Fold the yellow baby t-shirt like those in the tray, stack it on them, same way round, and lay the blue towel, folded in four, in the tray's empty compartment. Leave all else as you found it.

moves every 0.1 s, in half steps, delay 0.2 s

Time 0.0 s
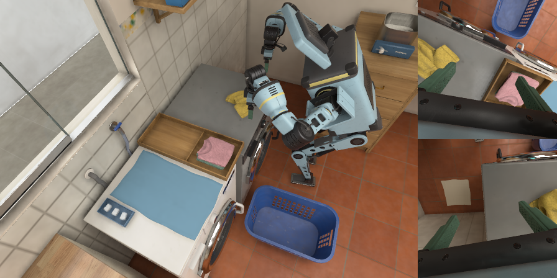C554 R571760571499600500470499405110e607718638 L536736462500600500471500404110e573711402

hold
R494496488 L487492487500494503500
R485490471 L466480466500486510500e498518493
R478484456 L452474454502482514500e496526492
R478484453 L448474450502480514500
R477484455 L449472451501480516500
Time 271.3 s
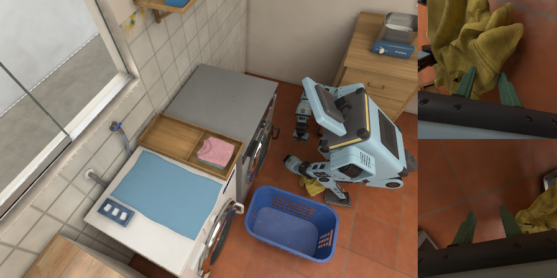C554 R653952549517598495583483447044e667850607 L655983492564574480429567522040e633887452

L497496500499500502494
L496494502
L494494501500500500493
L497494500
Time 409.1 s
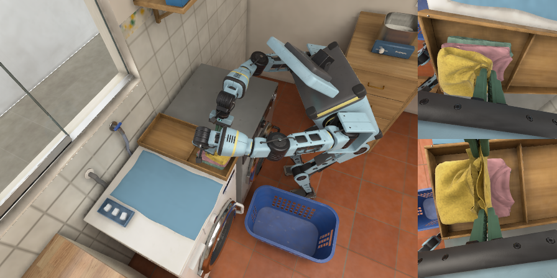C554 R489763446474593474409485538005e547717523 L477763422500596528415486551005e552725399

R484522508 L484524508504500505500
R485522506502500504500 L485524506504500505500
R487524507504502505500 L486522505502500504500
R488524506 L488522506502500504500
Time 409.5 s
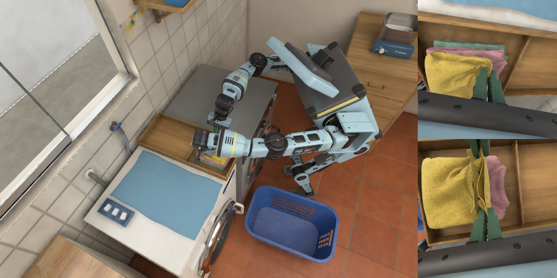C554 R485768447471592475409481537005e546719524 L473768424497595530416481550005e551728401

R492518504502500504500 L491518506502500504500
L496510502
hold
hold
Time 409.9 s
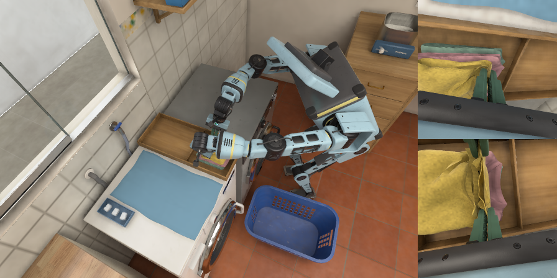C554 R482773449468592477410478538005e545721524 L471773425494595532416478550005e550731402

hold
R496504502500500503500 L496502502500500503500
R495506504 L493504502502500504500
R493506502502500504500 L493506502502500504500
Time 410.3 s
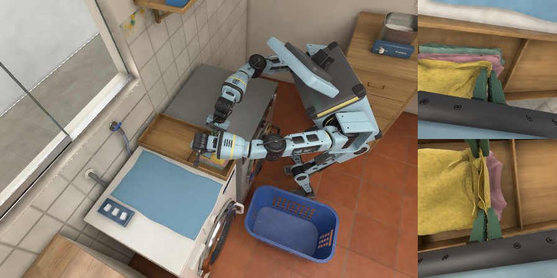C554 R482773449467592477410477538005e545721524 L471773425494594532416477550005e550731402

R493504502502500504510 L493506502502500504510
R496504502501500506500 L496504502504500505500e505496481
R499502502502500507505 L499502502504500505512
R500502500 L498500499
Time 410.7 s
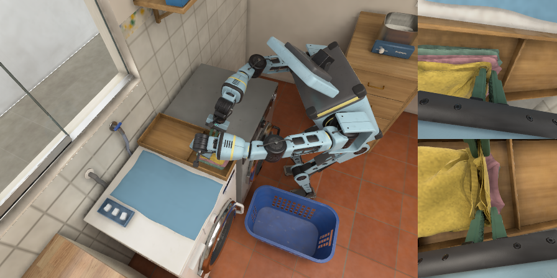C554 R481774449464591478411474537014e545721525 L469774426490594534417474549015e551731400

R498504499502500501503 L497504500502500501503
R497502500502500501500 L495500504
R497504500500500503500 L496500502502500504500
R494504501502500504500 L493500502
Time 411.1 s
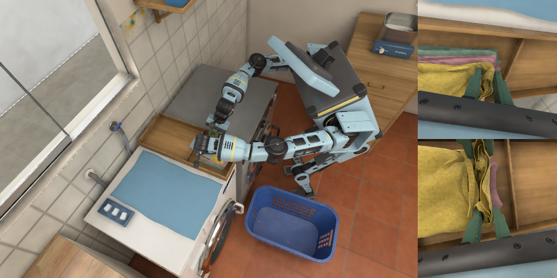C554 R481774450462590479412471537022e545720525 L469774426489593535418472549022e551731398

R489504504504500505500 L490502503502500504500
R484504508502500507500 L484502508505500506500
R479502511504500508500 L478502509506500509500
R474502511506500509500 L476500512506500509500
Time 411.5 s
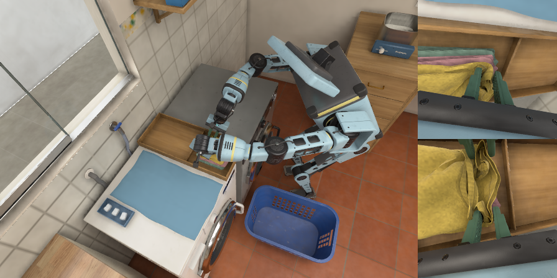C554 R479774450459589480413468537022e545720524 L467774427486592537419468548022e551732398

R474500511504500511500 L476500512506500509500
R476500512504500511500 L476500512504500511500
R479498511504500511500 L477498510504500511500
R481492508504500511500 L481492508507500510500
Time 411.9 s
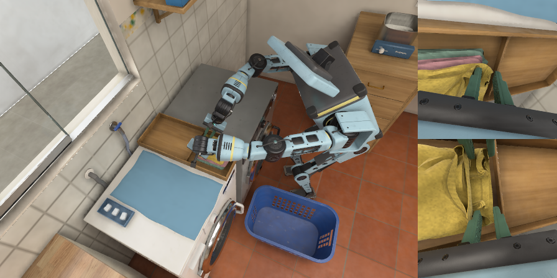C554 R474774453453587483415461536022e545720524 L462774429480589541421461547022e550733402

R485484506504500511500 L487484507507500510500
R489472504504500511500 L489472504506500509500
R493464502503500510500 L492462504502500507500
R499460502 L499458502
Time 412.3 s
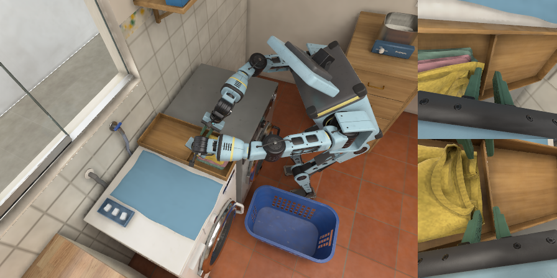C554 R470771455446583486419453534022e545719524 L459771431473585545424453545022e550733402

R506458499500500500500 L506458499
R512454494500500497500 L513456493500500497500
R517450491499500494500 L519452489498500496500
R527446485496500492500 L525446487498500493500
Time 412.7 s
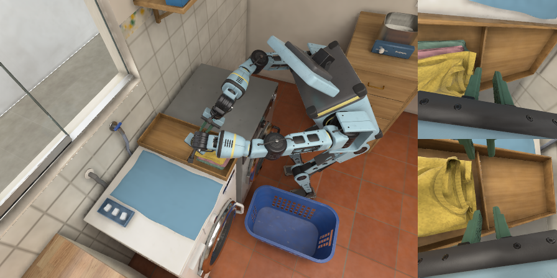C554 R471762455444582487420450534022e547715524 L459762431471585545425451545022e550729402

R529448485496500492500 L528448486496500492500
R519466492498500493500 L519466492496500495500
hold
hold
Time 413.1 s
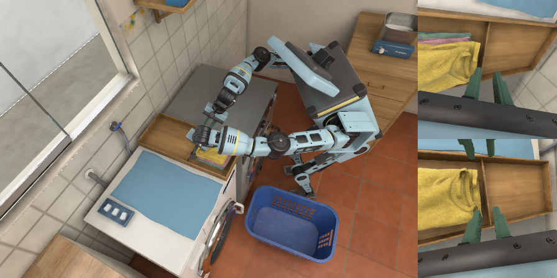C554 R477751452449584484417456535022e549709523 L465751428475587543423456546022e552723399

L498502499
R504498498 L504498498498500499500
R517484491498500496500 L519484492496500495500
R532468484496500492500 L532468484496500492500
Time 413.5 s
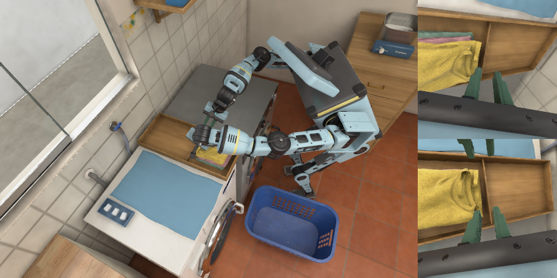C554 R476751452449585484417457535022e549710523 L465751428476587543423456546022e552723399

R541464479496500489500 L541464479494500491500
R544470478496500489500 L544468478494500491500
R543474477496500489500 L544474478494500488500
R544478478496500489500 L544478478494500488500
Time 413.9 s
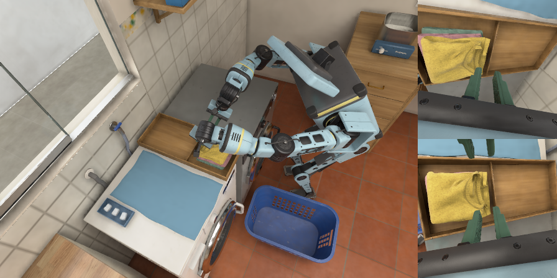C554 R484745448455587482414463536022e550707522 L472745424481590539420462547022e554720394

R544484478496500489500 L544484478494500488500
R547486478496500489500 L545488477494500488500
R548490476495500486500 L548488476496502489500
R549492475495500486500 L549490475496502489500e524488463
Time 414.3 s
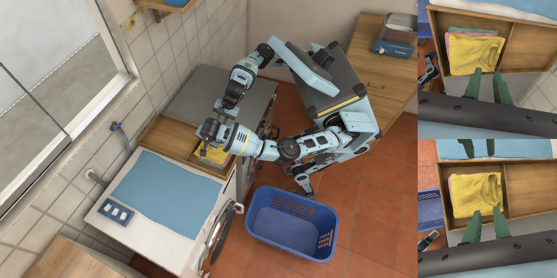C554 R493740443461590479412471537022e552704521 L481740419488593535417471549022e558717387

R549494475496500489500 L549494475494500488500
R548496476496500489500 L547496478493500490500
R528498486 L531498486495500494500
R509500494
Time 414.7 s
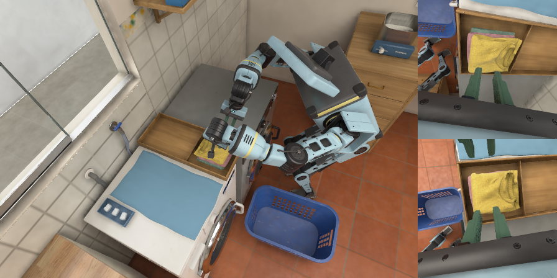C554 R505739437471592475409481538022e554702519 L493739413496595530416481550022e563715377

hold
R499500502
R501500506 L502500501501498498500
R503506530500496497500 L512504504498486499500
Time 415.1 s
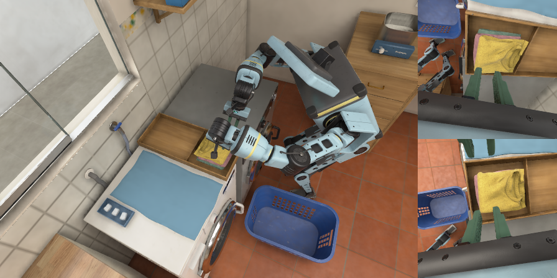C554 R507739436471593475409482538022e554702519 L495738413498596529415483550022e564715376

R503512555499492494503 L523506510494472498503
R502516570500490493500 L527506511492466497500
R504516571500488493500 L527506511495466496500
R503516568500488493500 L528508509495466496500
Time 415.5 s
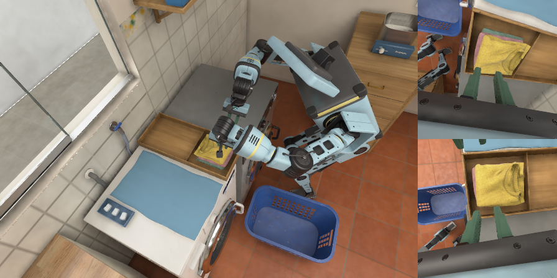C554 R507740444475593474407484534025e551702527 L498739414495596526409485538025e566715373

R505516566500488493500 L530508507492464497500
R506516568500490493500e495506569 L530506510492464497500e518488486
R505516569500490493503 L530506510495466496503
R505514569501490496500 L530508510495466496500
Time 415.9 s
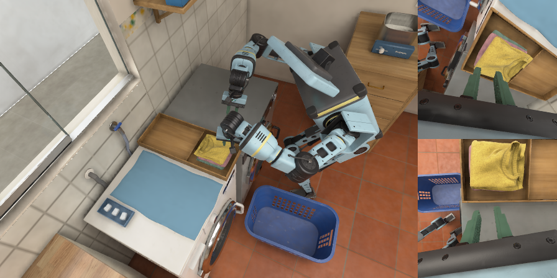C554 R508744459481594472404489526025e548704543 L504741416491598519402488513025e570715368

R503516568500490493500 L528508509494466495500
R503514568500488493500 L528508509494466495500
R505514566500488493500 L528508509494466498500
R513512558501492496500 L526508509498466499500
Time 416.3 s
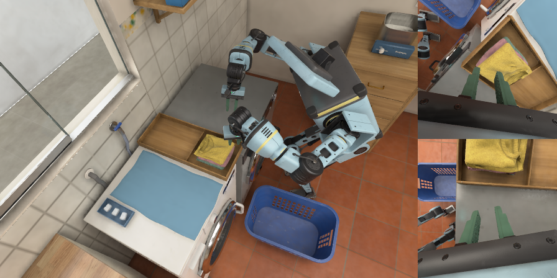C554 R509747476488595470402493517028e548708561 L512743418489599511402491484028e573713365

R521510549502494497500 L521508509501468498500e510492493
R523508543504494495500 L517508508503468500500
R522508544502494494500 L516510509502468501500
R522508544501494496500 L516510509502468501500
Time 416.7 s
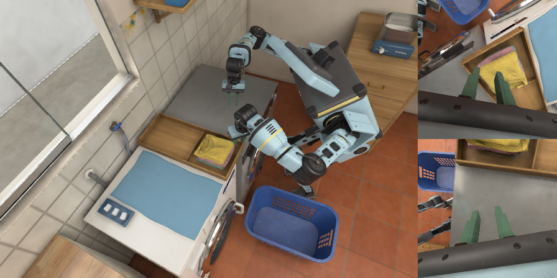C554 R513750488493595471401496512028e550710572 L516745420487599508409491460028e575712364

R522508544502494497503 L517510511504468501503
R522506544504494495500e516504538 L518510509504466501500
R522506544502494494500e518502536 L518510506503466500500
R522508544501494496500 L517510508502468501500
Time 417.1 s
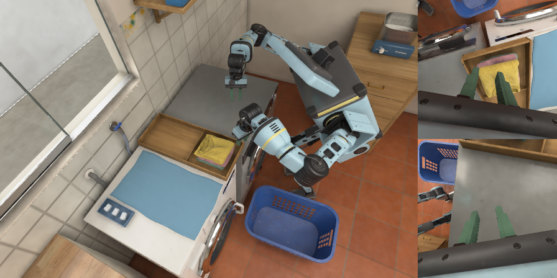C554 R517751496496596472400498508031e553712579 L520747422484599506420491441031e576712363

R523508545502494497500 L517510511502468501500
R523506545504494495500 L517510511504468501500e507492498
R522506544504494495500 L517510508504468501500
R522508544502494497500 L517510508502468501500
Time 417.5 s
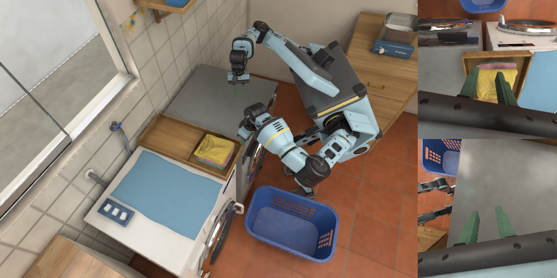C554 R522753506500596473400501503031e557713587 L523749424482598504437491423031e577712362

R522508544501492496500 L518510509502468501500
R522508544501494496500 L518510509504468501500
R522508544502494497500 L517510508504468501500
R522506544502494497500 L517510508502468501500
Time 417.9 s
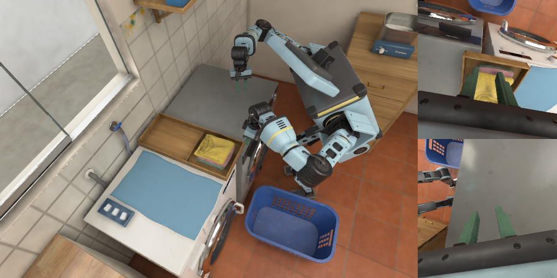C554 R528755517505597475400504498031e563717597 L528752426480598501461493408031e579710361

R521506541502494494500 L517508508502470501500
R513504525 L511504506503480500500e503490502
hold
R500500500 L500500500500500500500
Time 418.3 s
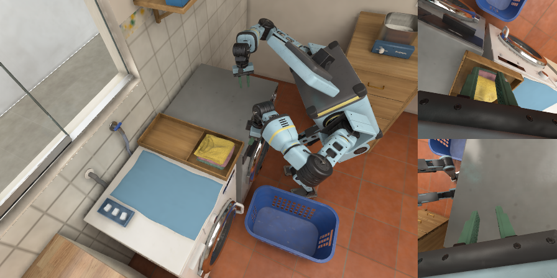C554 R532756525508597476400507494031e567719602 L531753428479598499481495402031e579709362

hold
B499500500
B492503500
B480509499
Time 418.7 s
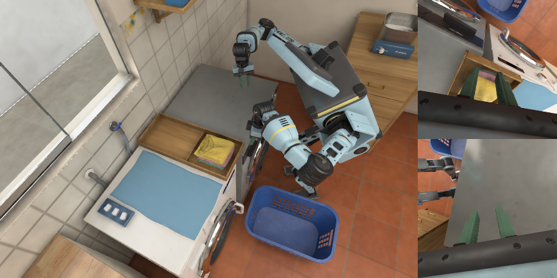C554 R532756525509597476400507494031e567719602 L531753428479598499481495402031e579709362

B466515498
B455519498
L507498498 B449522498
B449522497
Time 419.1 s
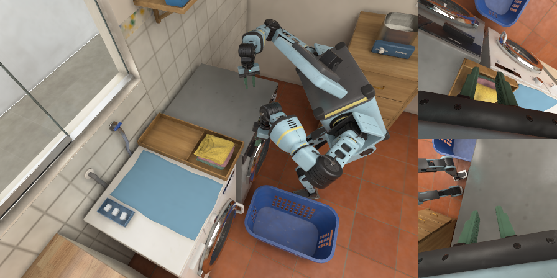C554 R542756522509597476400508494031e575719600 L541754424480598499481495402031e587709359

B453521497
B461517498
B473512499
B487506499
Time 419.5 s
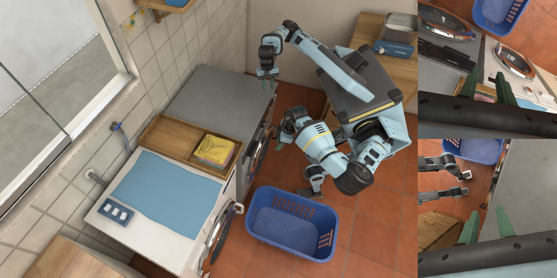C554 R566756515508597476400507495031e599719592 L563753417479598499480495402031e608709351

B495503499
B494506497
B486513494
B478521492
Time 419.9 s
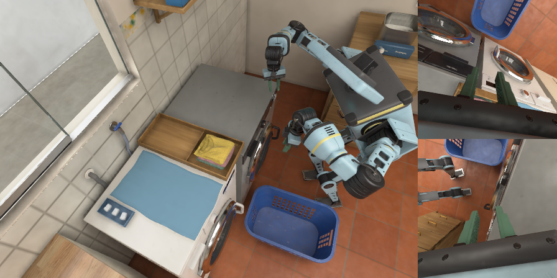C554 R571757513508597476400508496031e608719589 L569754415479598499479495402031e616709348

B471526490
B467530488
B464533487
B463535486
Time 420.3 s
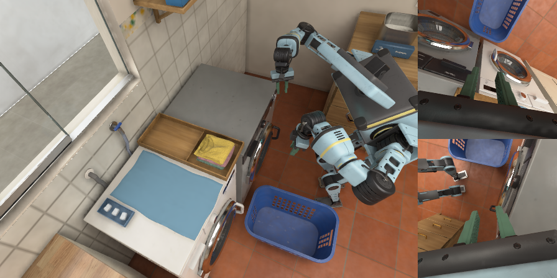C554 R585756505508597476400507499031e624719581 L580753408479598500476495403031e625709340

B463535486
B465533487
B468530488
B472526489
